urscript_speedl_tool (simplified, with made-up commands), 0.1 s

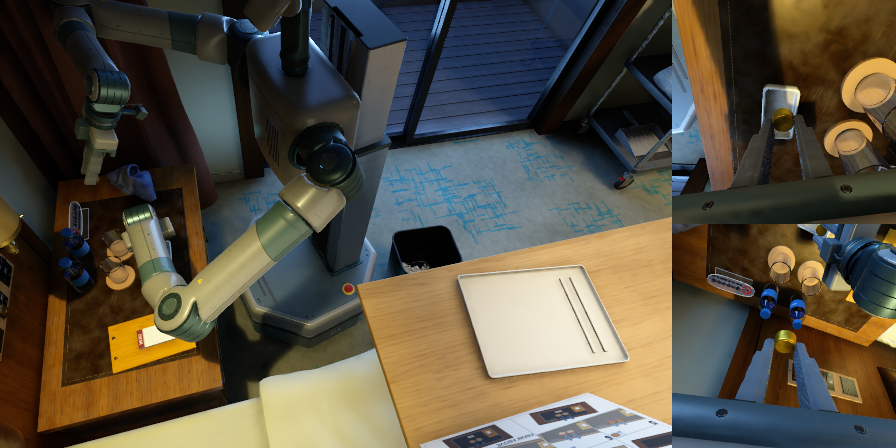R -535 878 697, -41 88 -23, 49 0 -87, 26. L -447 1207 681, -12 97 22, -87 0 -49, 26. Base. Camera 1769, 7 83 55, 100 -9 0

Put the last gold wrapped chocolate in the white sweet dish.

right: speedl(in_tool([0.000, 0.000, 0.000, 0.00, 0.00, 0.00]), a=5)
right: rq_move(206)
left: speedl(in_tool([0.017, -0.002, 0.061, 0.05, -0.02, 0.02]), a=5)
left: rq_move(207)
set_base([0.000, 0.000, 0.00])
